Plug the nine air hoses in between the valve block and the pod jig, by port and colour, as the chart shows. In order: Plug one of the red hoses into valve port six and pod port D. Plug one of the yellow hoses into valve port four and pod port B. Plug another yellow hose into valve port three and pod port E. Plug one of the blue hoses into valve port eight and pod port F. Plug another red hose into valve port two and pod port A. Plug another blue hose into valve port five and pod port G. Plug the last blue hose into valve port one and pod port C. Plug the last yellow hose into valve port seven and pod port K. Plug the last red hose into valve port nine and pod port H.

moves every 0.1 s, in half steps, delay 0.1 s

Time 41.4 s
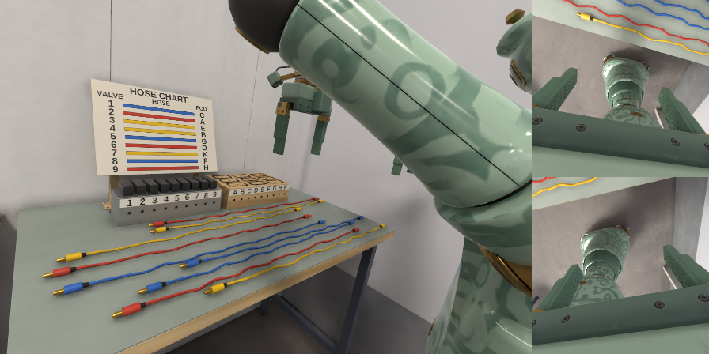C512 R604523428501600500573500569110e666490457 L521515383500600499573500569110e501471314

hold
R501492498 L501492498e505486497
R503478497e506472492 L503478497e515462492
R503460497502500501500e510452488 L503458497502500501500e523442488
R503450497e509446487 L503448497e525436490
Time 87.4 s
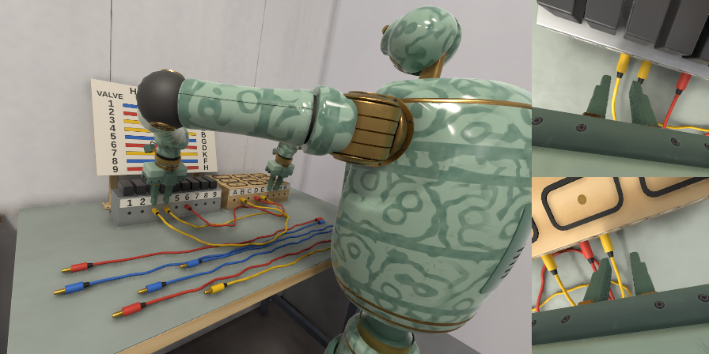C512 R522570512485597521585501553027e600500508 L433572433481597518567499574027e461496357

R569490498496538499500 L528490466498470496500
R571492502496538499500 L527492467498470496500
R571496502496538499500 L529494467498470496500
R574498502497538500500 L531494466500468497500
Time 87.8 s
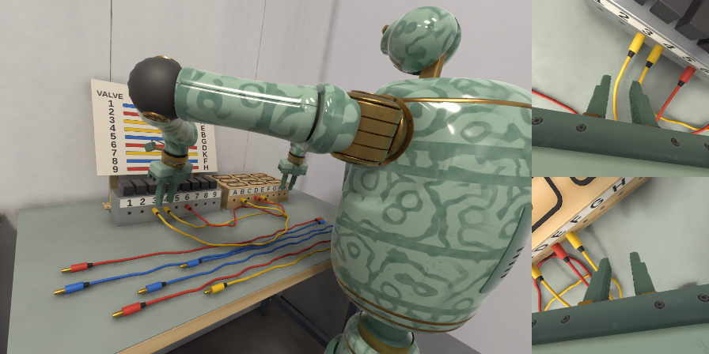C512 R537569512492597522596502528027e611498512 L439570426480597513549498587027e461493351

R577498501497538500500 L531496466500468497500
R580498504497538500500 L529498464498470496500
R581500505496538499500 L531500463498470496500
R584502505496536499500 L532500464498470496500
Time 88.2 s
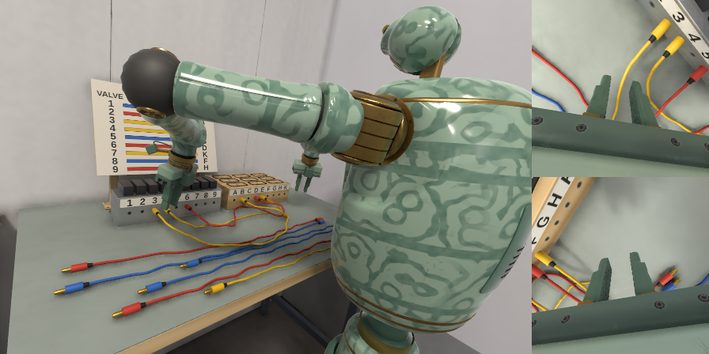C512 R554568513497598521600503501027e624498514 L445570418480598508527498596027e462492346

R584502505497536500500 L532500464497470497500
R588502506497538500500 L532502461497470497500
R590504508496538499500 L533504463500470497500e504492474
R592506508496536499500 L533504460500470497500
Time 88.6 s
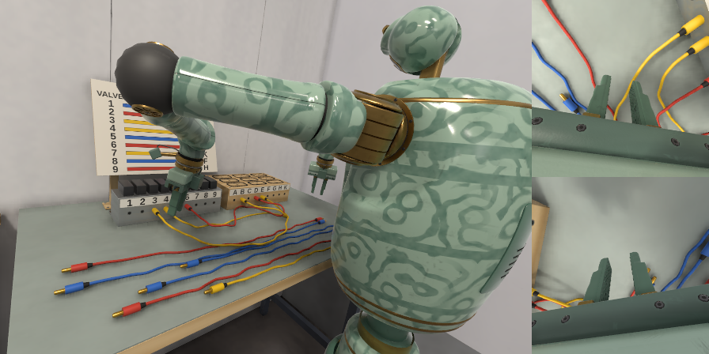C512 R572569514503598519596503473027e640498513 L452570411480598503505498600027e463491341

R595506507497536500500 L535506458500470497500
R598508507499538499500 L536508460498470496500
R602510508497538497500 L537510458498470496500
R604512510496536499500 L537512455498470496500
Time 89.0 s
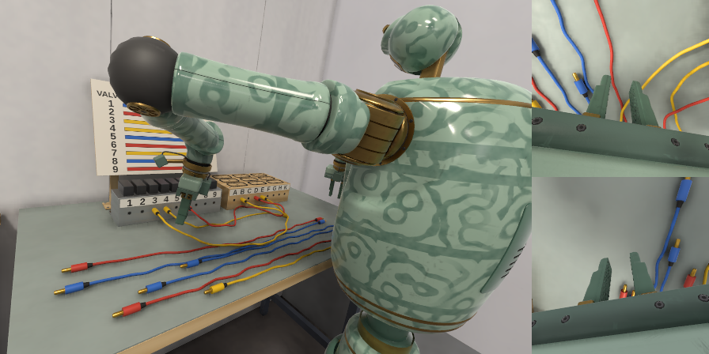C512 R593571516508598516586502448027e658499509 L459572402482598498483499598027e464491335

R605516511497536500500 L539514454500470497500
R607522510497534500500 L539522454500470497500e508518473
R604530510499532499500 L539534454498470496500e508526473
R581534508499526499500 L532538464497478497500e505522483
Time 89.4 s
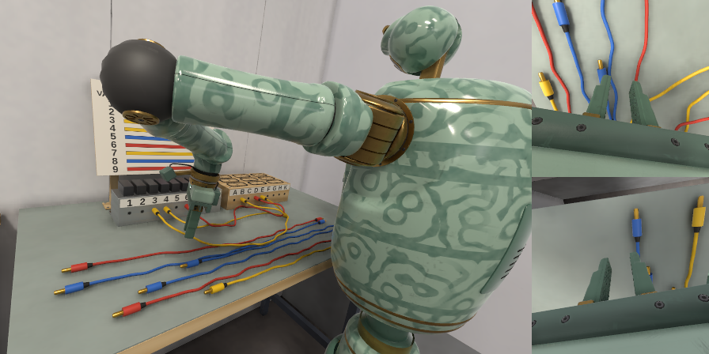C512 R615575518511599511570501428027e676500499 L468577392485599494461499592027e466495329

R547532504499514499500 L519532479499488499500e501510496
R520522502499506499500 L508522491
R504510501
L499502499500500500500
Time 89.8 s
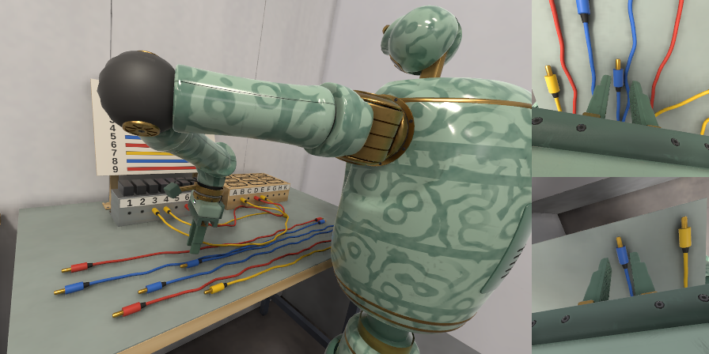C512 R621580518512599510564500423027e679500496 L470581389486599493456500590027e466497328

hold
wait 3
R500500500
L499500501
R500500500
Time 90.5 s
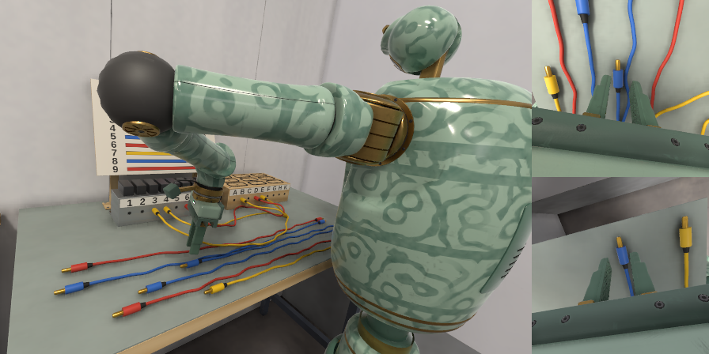C512 R621580518512599510564500423027e679500496 L470582389486599493456500590027e466497328

hold
hold
R500508497 L514504502500500500505
R498518496 L526510507500502500500e496516513
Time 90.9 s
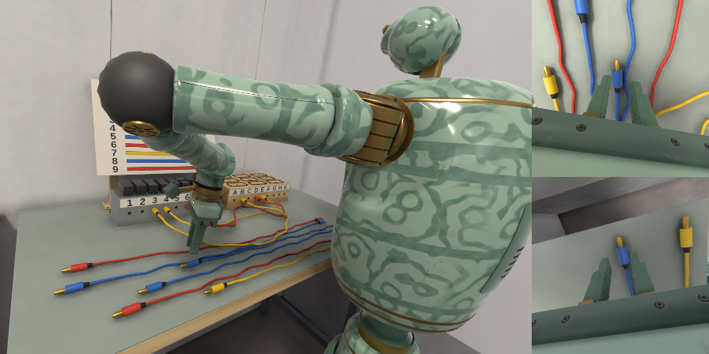C512 R621581518512599510564500423027e679500496 L470582390486599493456500590030e466497329

R498524496 L535518509500504500500
R498528496 L535526509500504500500
R500530497 L527534508501504501500
R501530499 L517540505
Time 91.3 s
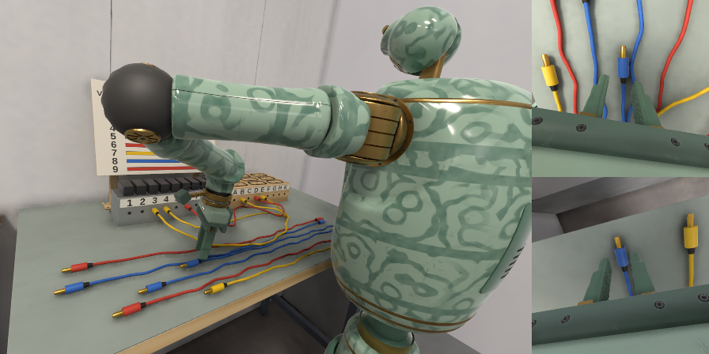C512 R620586518512599510564499423027e677502498 L477586392486599493458500591032e464501334

R501520499501498501500 L509530502
R500510497 L501518499
R500504500 L488506495
R500504500 L477502487
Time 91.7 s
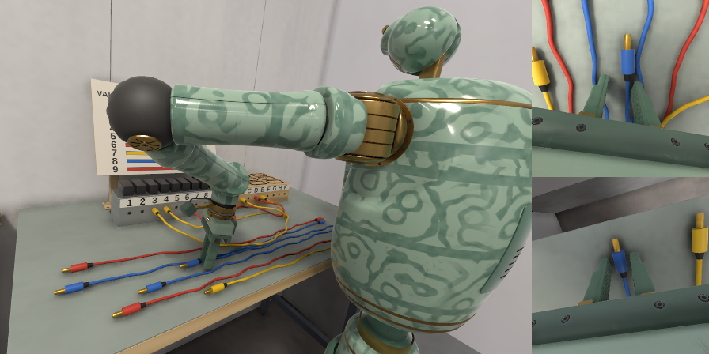C512 R620590517512599510565500424027e676503498 L478592392485599494459500591032e464503335

R499504499 L468502485
R499504499 L471502485
R500504500 L478502488
R500504500 L487504494
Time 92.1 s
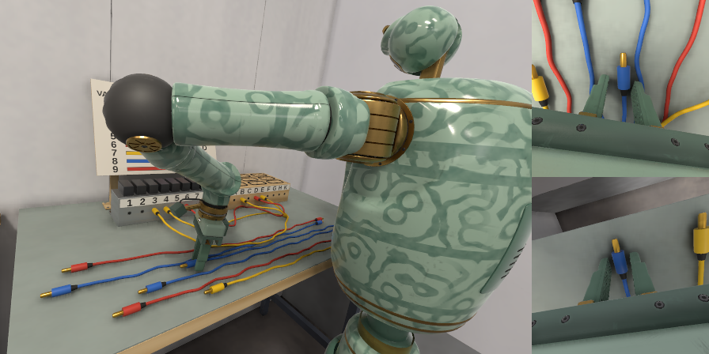C512 R620591517512599510565500424027e676503499 L473592389485599494459499591032e465502331

L493506496
R499502499 L497508497
R499502499
hold
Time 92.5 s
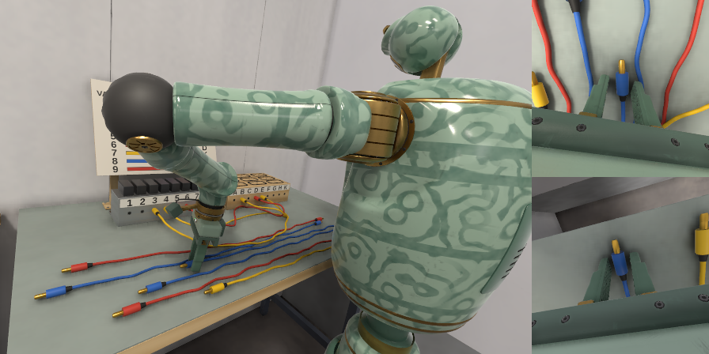C512 R621592518512599510565500424027e676503499 L472592389485599495459499591031e465502331

hold
L497504497
R499502499500500500473 L497502497497500497469
hold
hold
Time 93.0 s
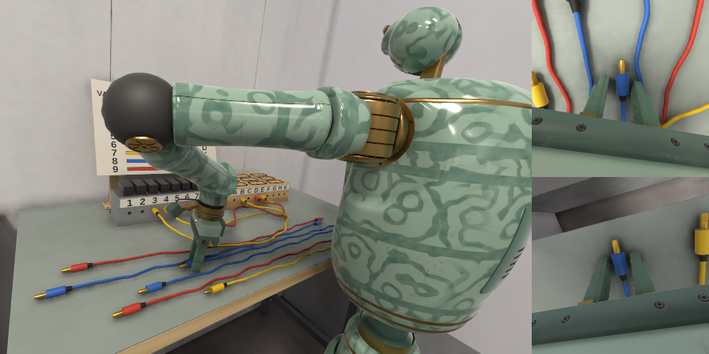C512 R621592517512599510565500424015e676503499 L471592389486599494459499591015e465502331

hold
R499498501 L500500497
R495482506 L497486500
R486462509500496500500 L492468506500502500500
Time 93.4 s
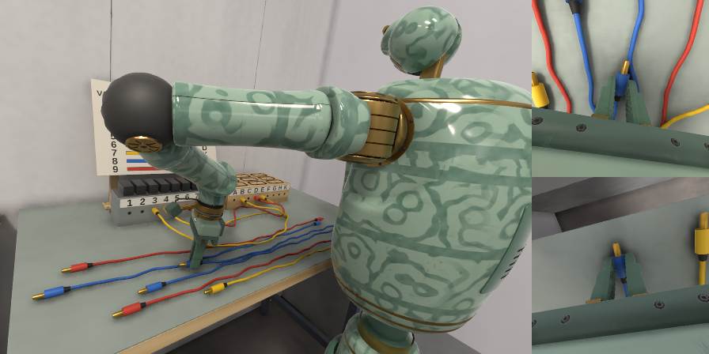C512 R620590518512599510565500424015e676503499 L471591389486599493459500591015e465502330

R464444522500484500500 L482448527500510500500
R442436534500472500500 L473440545500518500500
R427444537500466500500 L469446561500526500500e488472540
R421458528500462500500 L471456568500530500500e487478550
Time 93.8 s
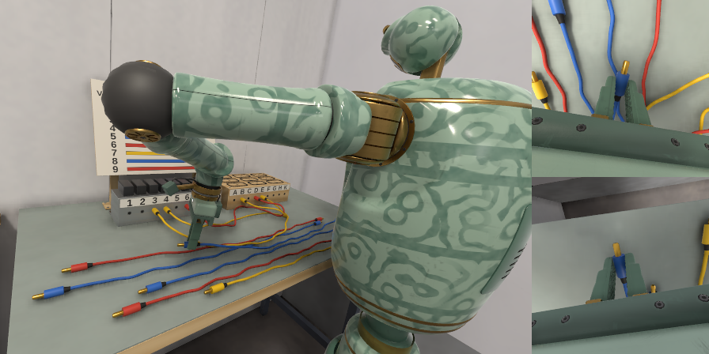C512 R609579524510599512577500437015e671501502 L466580398485599496470500596015e464497334

R420470520500460500500 L476464569499532501500e487482553
R423476514500462500500 L482472565500532500500
R423480509500462500500 L487478563500532500500
R422484503500460500500 L489482563501532501500
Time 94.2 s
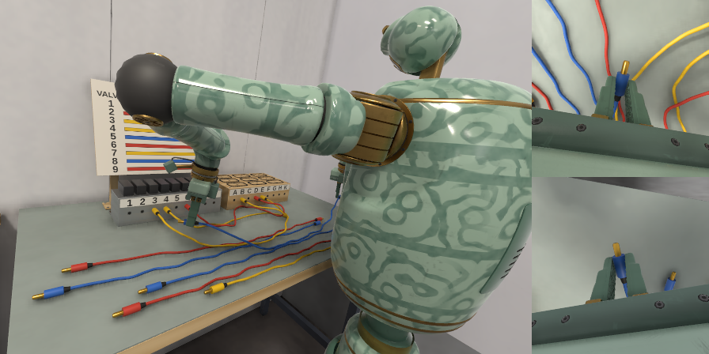C512 R593573527506599514592500461015e658500509 L462574412485599498494501600015e462494345

R423486499501460501500 L493486561501532501500
R426488496501462501500 L498490560500532500500
R424492491500462500500 L502492558500532500500
R424494489500462500500e438490512 L502494558501532501500
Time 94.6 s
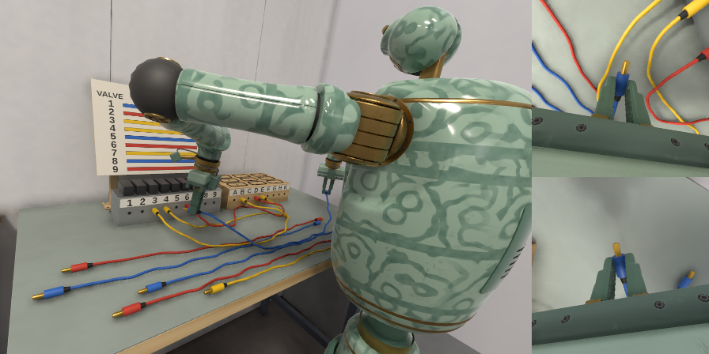C512 R576571527502599515599500490015e645499512 L461571425485599502518501598015e461494356

R424496486500462500500 L503496556503532500500
R425496484501460501500 L506498554501532499500
R425500481500460500500 L509498553500532500500
R425500479500462500500 L510500555501532501500
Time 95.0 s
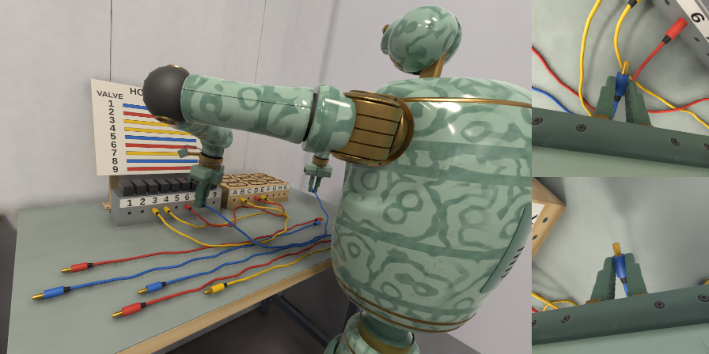C512 R560571524497599515598500519015e631498514 L462571437486599506541500591015e462495365

R426502477500462500500 L512504556501532501500
R425504476501460501500 L513506555500532500500
R424508475499460501500 L514508553500532500500
R422514473499462501500 L514514556501532501500
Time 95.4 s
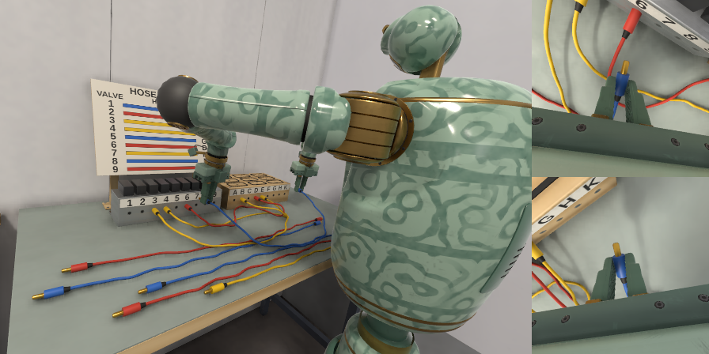C512 R544572519493599514589500546015e617499513 L464573449488599509561500579015e464498375

R418520472500462500500 L513524560501530501500
R415528475501466501500 L512534562501526501500
R430538485501478501500 L503540551501516501500
R449542497 L495542536
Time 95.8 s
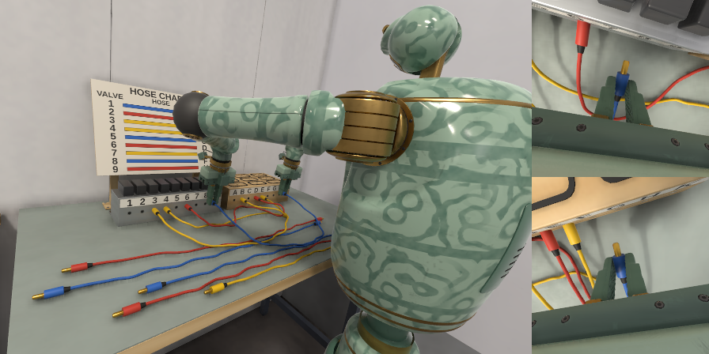C512 R527578514490599512576500565015e601503508 L466580461489599511575501567015e468504386

R471536506 L493534523
R488526508 L493522510
R497514506 L497510503500500500500
hold
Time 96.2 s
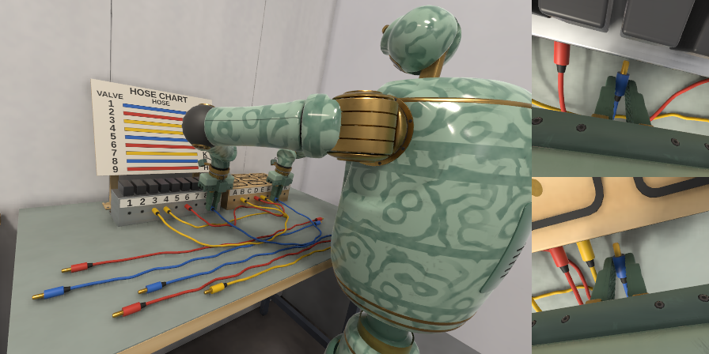C512 R523584516490599512575500566015e597507506 L465585465489599511575500566015e470508389

hold
hold
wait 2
R497498500 L497498500
R495498503 L496498502
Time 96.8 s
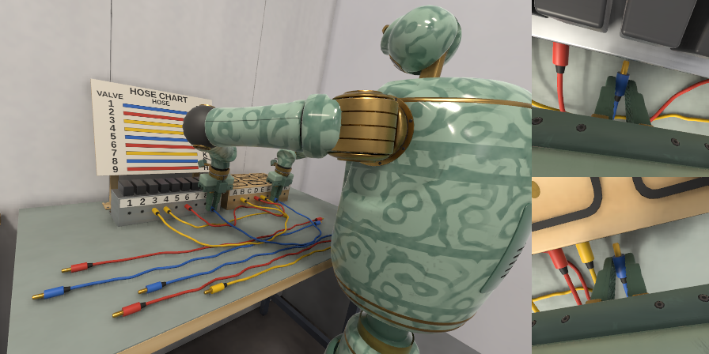C512 R523584516490599512575500566015e597507506 L465585465489599511575500566015e470508390

R493498505 L495498503
R493498507 L495498503
R493498507 L495498503
R493498507 L496498504
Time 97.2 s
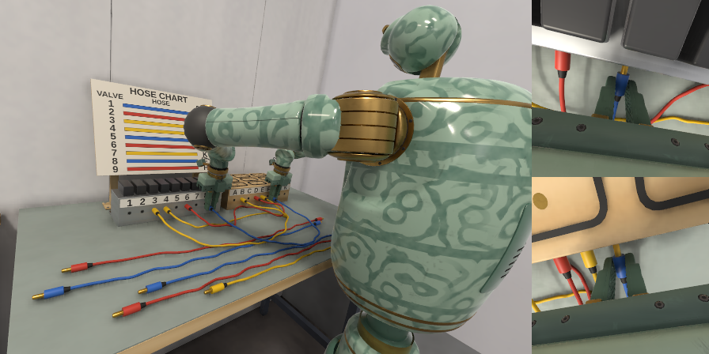C512 R521584517490599512575500566015e595508505 L463585466489599511575500566015e471508390

R493498505500498500500 L495498506
R492498506 L493498507
R492500509 L489498512
R492500512 L487498515
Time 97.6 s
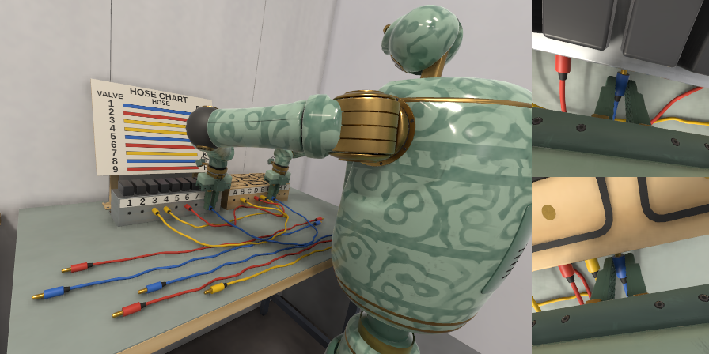C512 R520584518490599512575500566015e593508504 L463585466490599510575501566015e472509392

R489500512 L484498518
R499500501 L497500503501500501500
L499500501503500503500
hold
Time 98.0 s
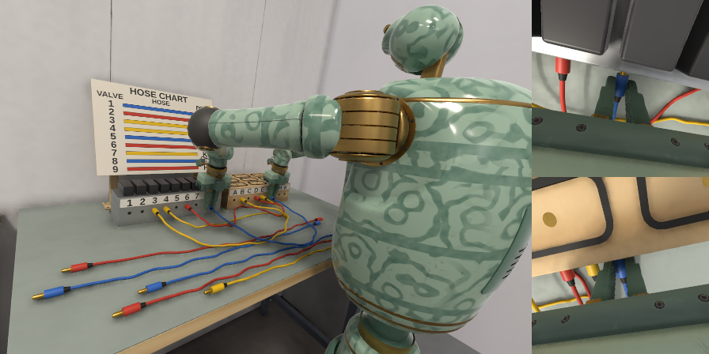C512 R519584519489599512575500566015e593508504 L463585466490599510575501566015e471509392

hold
hold
hold
L500498500
L501498499
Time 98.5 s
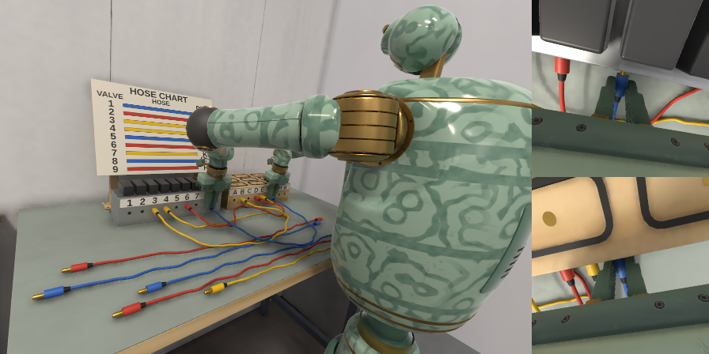C512 R519584519489599512575500566015e593508504 L463585466490599510575501566015e471509391

R503498500
L501496499501500501500
hold
L501496501
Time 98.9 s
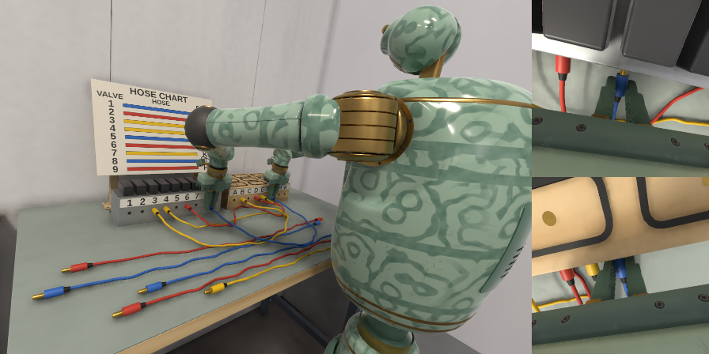C512 R519584519489599512575500567015e593508504 L463585466489599511575501566015e471508391

L499496504
L496498507
L493498507
L491500508
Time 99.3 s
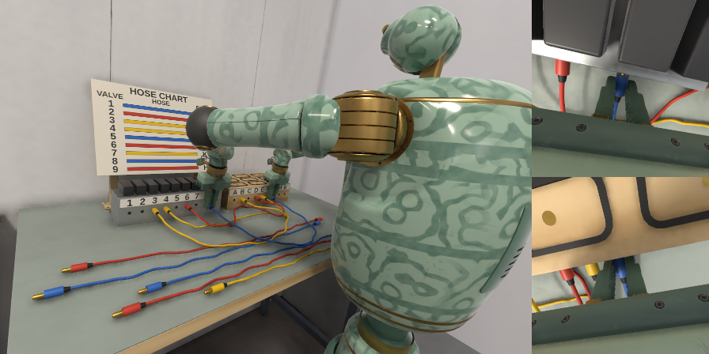C512 R519584519489599512575500567015e593508504 L462584467490599511575500566015e472509392

R500498500 L489500509
L489500509501500501500
L491500510
L489500512
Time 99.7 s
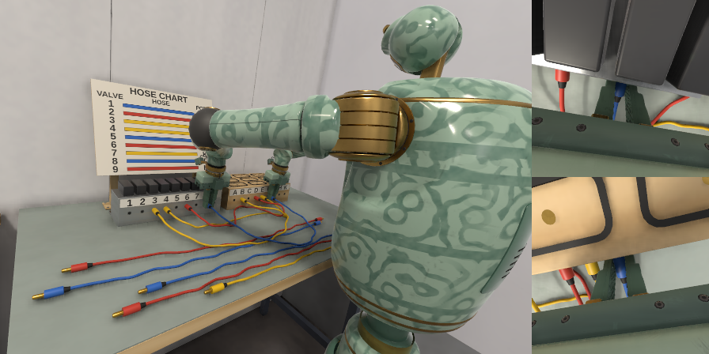C512 R519584519490599512575500566015e593508504 L461584468490599511575500566015e473509393

L487500515
L487500512
L488500511
hold
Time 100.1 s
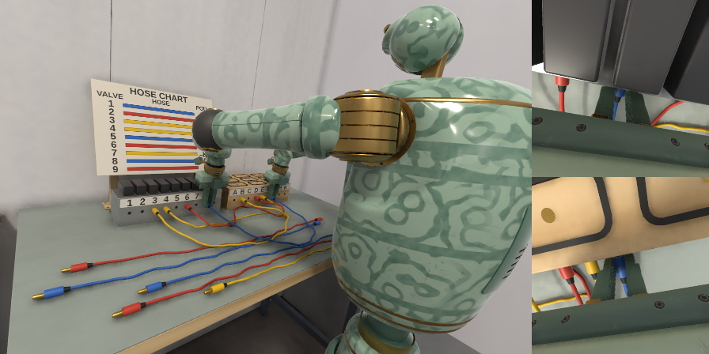C512 R520584519490599512575500566015e593508504 L461584469490599510575500566015e474510395

hold
hold
R495500506
R491500510
R488500513
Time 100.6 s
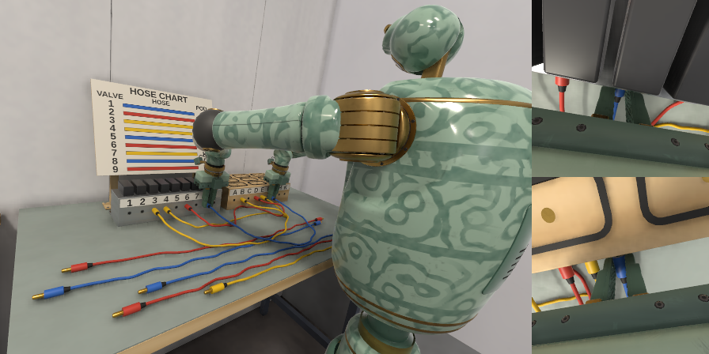C512 R519584519490599511575500566015e592508503 L461584469491599510575500566015e474510395

R488498513
R488498513
R488498513
R487498515 L488500513
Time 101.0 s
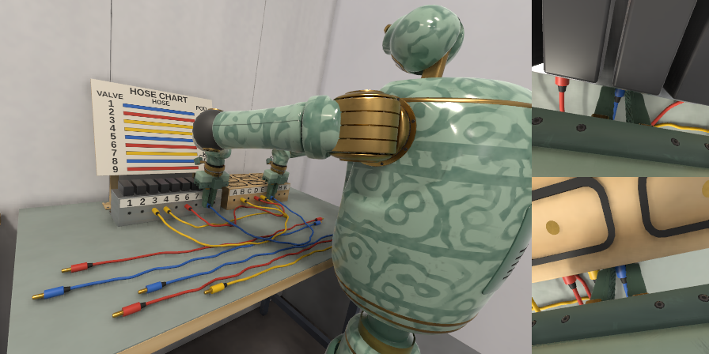C512 R518584520490599511575500566015e590509502 L461584469491599510575500566015e474510395

R487498518
hold
R489498512
hold
hold
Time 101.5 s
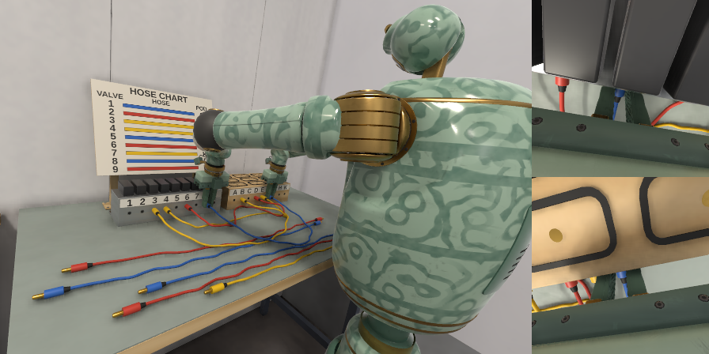C512 R517584521490599511575500566015e589509502 L461584469491599510575501566015e474510395

R497498503 L495500506
R503498497 L500498500
R504498496 L501498499
hold
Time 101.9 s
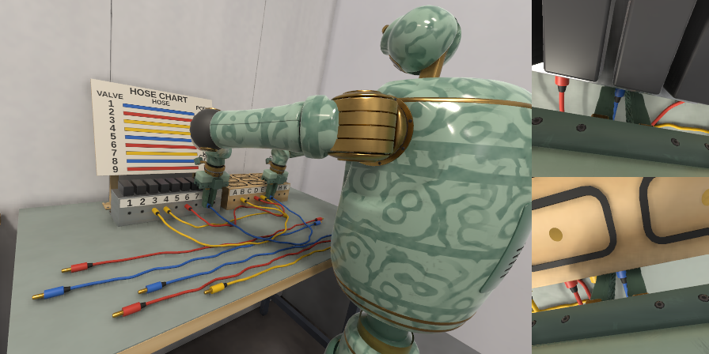C512 R517584521490599512575500566015e591508503 L461584469490599511575500566015e473509394

hold
R501498499
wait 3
R501498499
hold
hold
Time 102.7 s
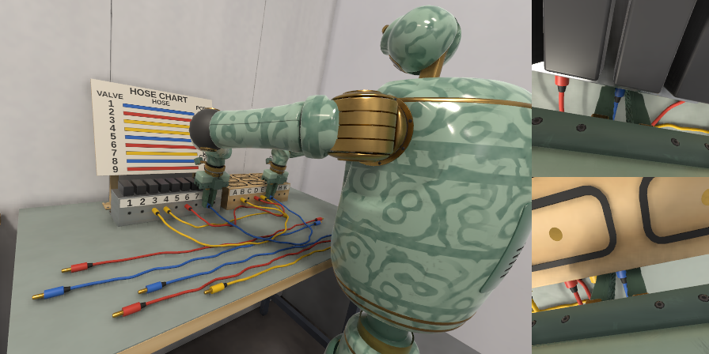C512 R517584521489599512575500566015e591508503 L461584469490599511575500566015e473509394

hold
R501498499500500500514 L501498499500500500515
R501498499500500500512 L501498499500500500512
hold
hold
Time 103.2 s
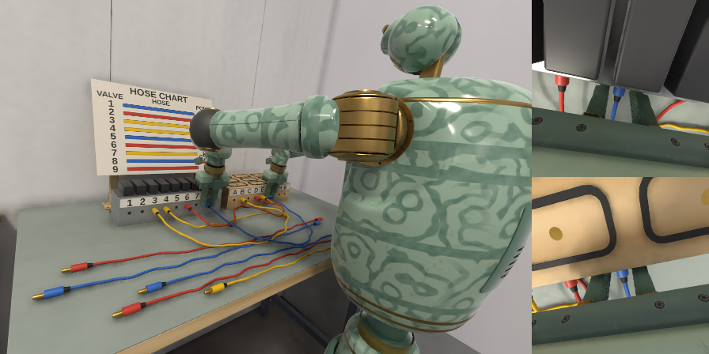C512 R517584521489599512575500566027e591508503 L461584469490599511575500566027e473509394

hold
R503486497 L503486497
R507468493 L504468493
R516450485501506501500 L502450477500494500500
R527440476503516500500 L498440458501484501500
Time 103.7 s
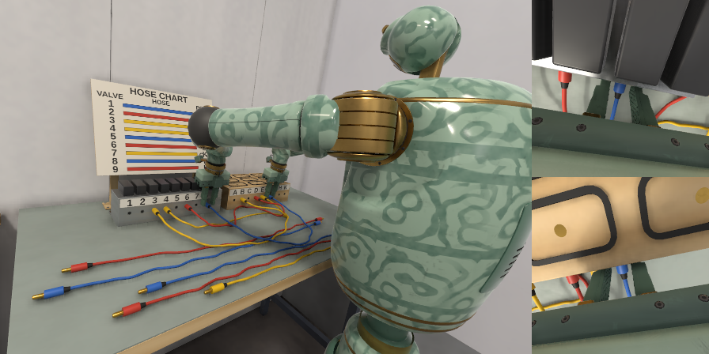C512 R518580520489599512575500566027e594504505 L461580468490599511575500566027e471506391

R534448474503526500500 L491448444500476503500
R534466474503534500500 L485468438499468501500
R533482478504536498500 L481484440499464501500
R531488480504536498500 L477490439499464501500
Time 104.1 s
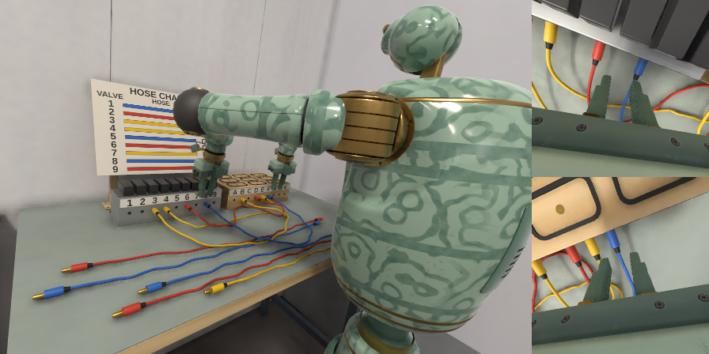C512 R525570515492598517587499549027e599498508 L459571457486599510560501580027e465499380

R533490481506536500500 L474492436500464503500
R533492481506536500500 L474494436501464501500
R534496480504536498500 L472496435499464501500
R534498480504538498500 L469498432499462501500
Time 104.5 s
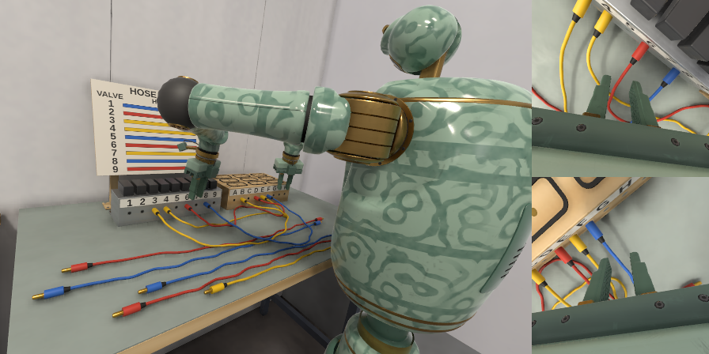C512 R532569511498598522597496525027e602496509 L453570443482598506537501593027e463497369

R536498481506536500500 L468498431500462503500
R536498481504536501500 L466500427500464503500
R537498480504536501500 L465500425499464501500
R537500480504536498500 L462502426499464501500e499490451
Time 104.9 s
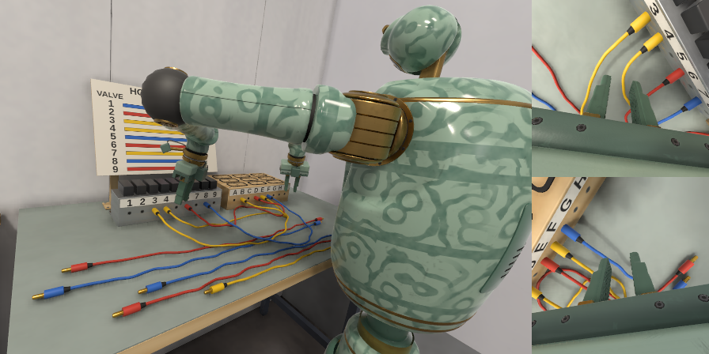C512 R539569507504597525600496497027e604495510 L446570428479598500511502599027e461496357

R537502480504536498500 L460504424500464503500
R539502481504536498500 L460504421500464503500
R540504479506536500500 L457504419500464503500
R541504478506536500500 L454506416500464503500
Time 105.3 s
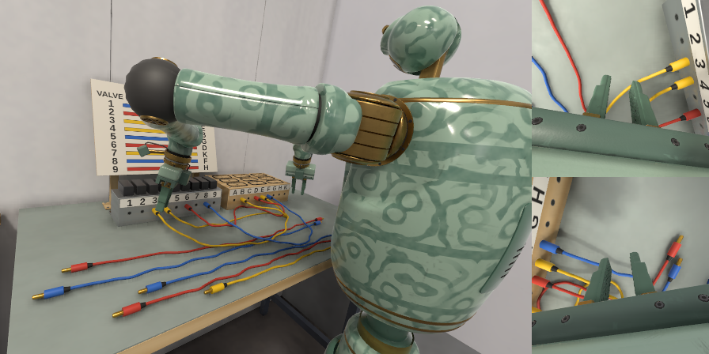C512 R548569503512596526596496471027e606496510 L437570412478597495484502599027e462495345

R543506479504536498500 L454508413500464503500
R543508479504536498500e517518505 L453510412499464501500
R544512478506536500500e517520505 L451512411499464501500
R546514479504536501500 L450516409500466503500
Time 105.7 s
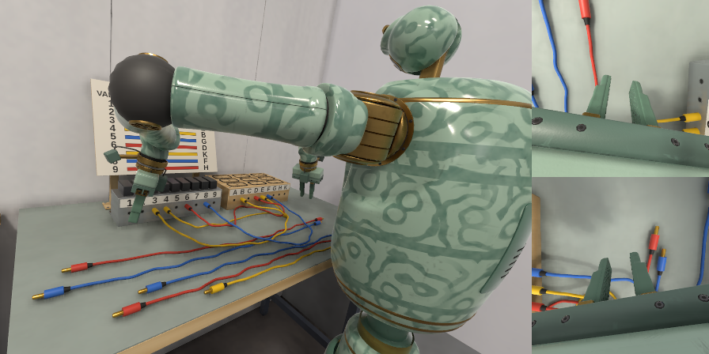C512 R557571498520595526584497446027e610499511 L427572394479597489458501591027e464496335

R547522478503536500500 L450524409500468503500
R548530476504536498500 L451530413500468503500
R540536482504528498500 L462532434500476503500
R523534489501516499500 L480528463500488503500
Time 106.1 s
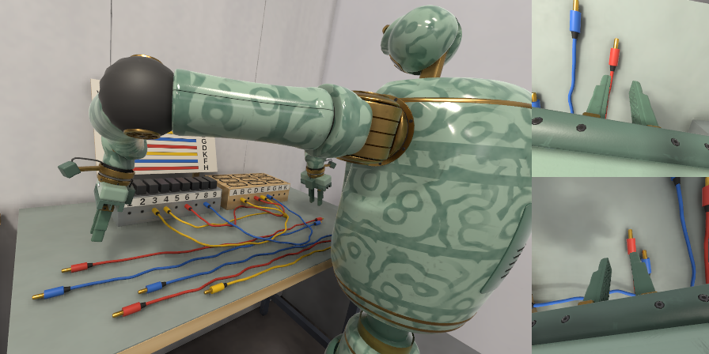C512 R566576493527594523567499426027e613504512 L417578375481597484438500578027e466499328

R510522495500506500500 L492520485499496501500
R504508498
hold
hold
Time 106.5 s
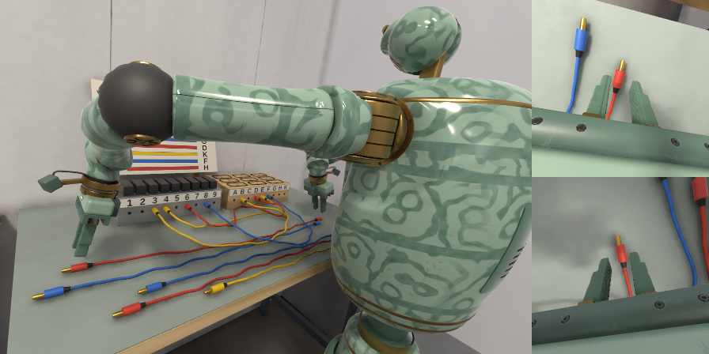C512 R568580493528593522564500423027e614506512 L415582372481597483435500576027e466500329

hold
R500500500
R500504500 L501502501
R503516505 L501516501500502500500
R505532510 L503532500
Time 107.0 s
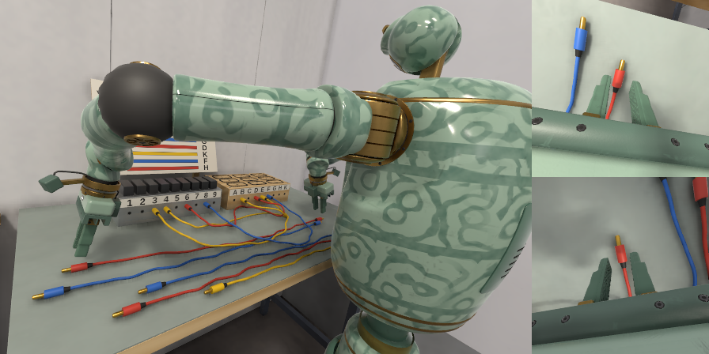C512 R569581493528593522564500423027e614507512 L415583372481597483436500576027e466500329

R503546508 L503544500500504500500
R504550504 L501546501
R503536503 L500534500e498508511
R500520500501500501500 L501518499e498500509
